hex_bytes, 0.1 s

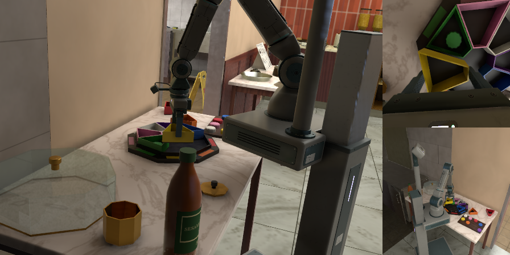R -16 441 1326, 1 100 0, -17 0 99, 94. Base. Camera 541, 3 31 95, 100 -8 0

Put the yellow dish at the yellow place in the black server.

7EA82282B8008008002A1800800800
